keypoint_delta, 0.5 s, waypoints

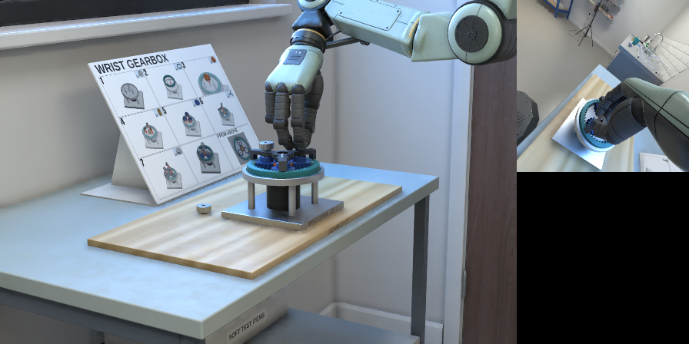R 69 307 1488, 0 100 -2, -49 -2 -87, 18, tips 19 37 149, 31 74 150, 8 75 150, -13 48 79. Camera 451, 0 24 97, 100 2 0

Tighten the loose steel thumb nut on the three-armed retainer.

R503501498499499474494500531t502519494i498489497m499489496r500500494
